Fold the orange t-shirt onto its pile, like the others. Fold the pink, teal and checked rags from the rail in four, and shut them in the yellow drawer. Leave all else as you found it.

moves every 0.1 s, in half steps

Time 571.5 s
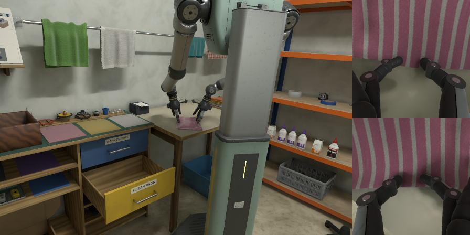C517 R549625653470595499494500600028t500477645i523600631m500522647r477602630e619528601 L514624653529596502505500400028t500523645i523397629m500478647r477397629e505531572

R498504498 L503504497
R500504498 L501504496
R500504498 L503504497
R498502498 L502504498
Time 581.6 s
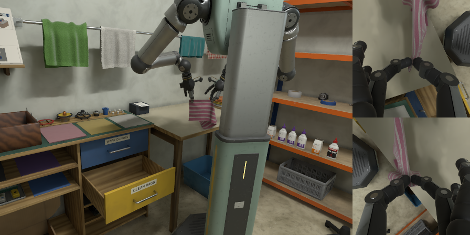C517 R567580628462591519482472594000t500490644i523577645m500506646r477578645e663527592 L533579621527591531518527406000t500511644i523422645m500494645r477422645e459523549

R536498467502496500500m500483491 L535498461502494500500e508510492
R531498472 L530498466
R523498479500496500500 L522498474500498500500
R515498489 L514500485
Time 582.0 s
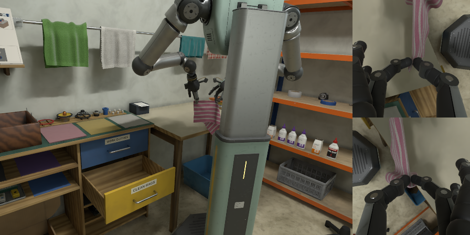C517 R573580623462590519479472594000t500490644i523578645m500506646r477578645e670525587 L540579615526591533521528406000t500511644i523422645m500494645r477422645e461525547

L503500495
R500500498
hold
hold
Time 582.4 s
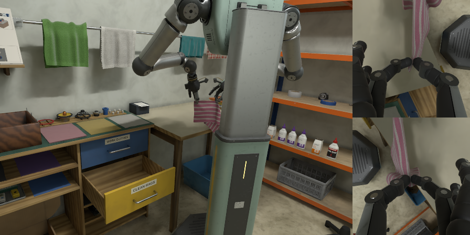C517 R573580623462591518479472594000t500490644i523578645m500506646r477578645e671525587 L540579615526591533521528406000t500511644i523422645m500494645r477422645e461525547

hold
R502498498
hold
hold
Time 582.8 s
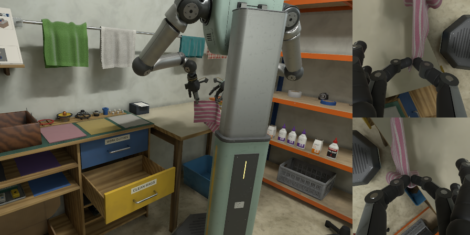C517 R573580623462591518479472594000t500490644i523578645m500506646r477578645e671525587 L540579615526591533521528406000t500511644i523422645m500494645r477422645e461525547

hold
hold
hold
hold
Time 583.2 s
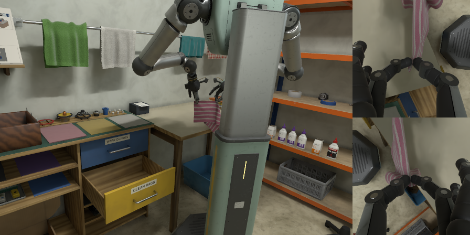C517 R573580623462591518479472594000t500490644i523578645m500506646r477578645e671525587 L540579615526591533521528406000t500511644i523422645m500494645r477422645e461525547

hold
hold
hold
hold
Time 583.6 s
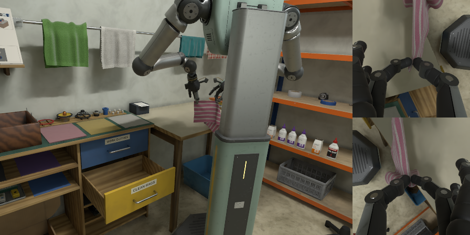C517 R573580623462591518479472594000t500490644i523578645m500506646r477578645e671525587 L540579615526591533521528406000t500511644i523422645m500494645r477422645e461525547

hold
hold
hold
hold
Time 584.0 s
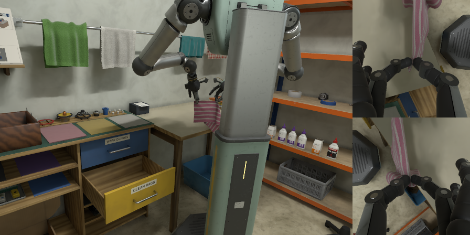C517 R573580623462591518479472594000t500490644i523578645m500506646r477578645e671525587 L540579615526591533521528406000t500511644i523422645m500494645r477422645e461525547

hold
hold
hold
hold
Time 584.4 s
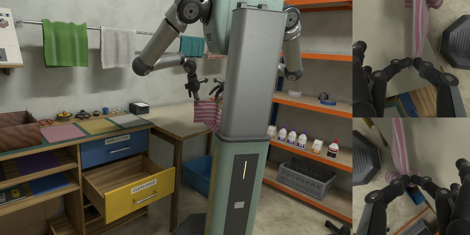C517 R573580623462591518479472594000t500490644i523578645m500506646r477578645e671525587 L540579615526591533521528406000t500511644i523422645m500494645r477422645e461525547

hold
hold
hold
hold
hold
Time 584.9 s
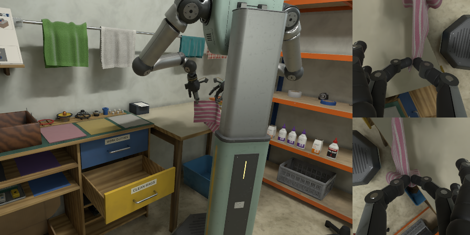C517 R573580623462591518479472594000t500490644i523578645m500506646r477578645e671525587 L540579615526591533521528406000t500511644i523422645m500494645r477422645e461525547

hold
R502478500504498501500 L500478498504498501500e492486517
R502456502506498501500e506478530 L500454500506496501500e483472539
R498438508506498501500e508458555 L499438504505496503500e481456559
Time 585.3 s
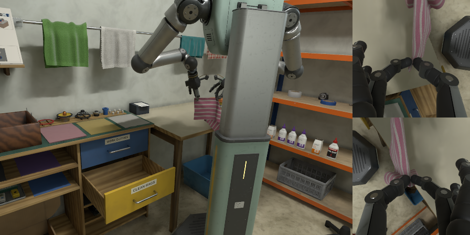C517 R573574623461590520478469593000t500490644i523578645m500506646r477578645e672523590 L540573615525590536522531407000t500511644i523422645m500494645r477422645e459522551

R499432512506496501500e508446565 L502434509505496503500t500488495e484450570
R498446516506494501500e509450553 L503448513506496501500e491458557
R498470516506494501500e509462535 L503472513506496501500t500492497m500510496r500501500e498474538
R500484520506494501500t500510496m500486493e508476518 L505486515503494503500t500495498m500505498e504484530
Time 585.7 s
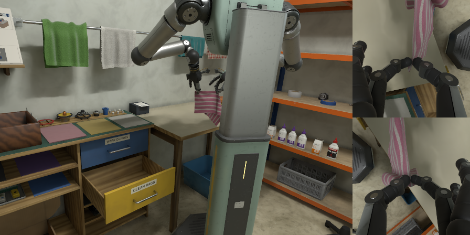C517 R573565628459588523475465590000t500490644i523578645m500506646r477578645e674513600 L540564619522589541525535410000t500511644i523422645m500494645r477423645e457514562

R500492527504494501500t500506498i500499500m500491496 L506494520503494503500i500499499r500499500e506488528
R503498533504494501500t500505498i500501500m500493497 L508498528504494501500r500498499e504484528
R504498538503494503500r500501499 L506500536504494501500i500498499r500498499e503478531
R506498546503496503500i500502499r500502499 L507498541504496501500e507476534
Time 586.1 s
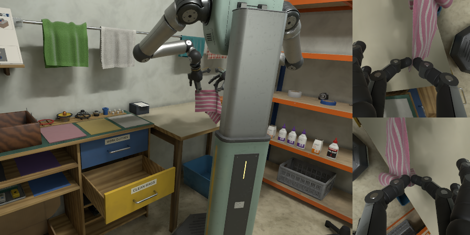C517 R573565636457587523472462588000t500490644i523579645m500506646r477578645e675511601 L542563626519588544528538412000t500511644i523421644m500494645r477421644e458510569

R507498551504496501500 L508498545504496501500e514486530
R508498555504494501500i500501499r500502499 L511498552504494501500r500499500e521494527
R509498559504494501500 L513498554504494501500
R512498566504496501500i500501500 L514498558504494501500
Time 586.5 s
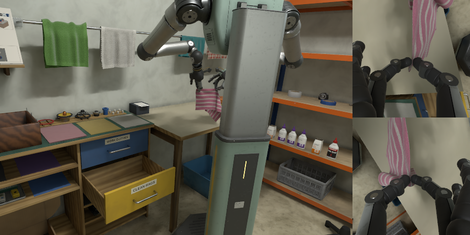C517 R575565647456587524469460586000t500490644i523579644m500506646r477580644e675509603 L544563636517587546531540414000t500511644i523420644m500494645r477420644e462508575

R511498570503496503500 L512500564504494501500
R512498576503494503500 L513500571504494501500
R513498579504494501500 L514498573504496501500m500507497e537504527
R513498579504496501500 L515498571504496501500t500493497i500501500m500509496r500501500e537502527
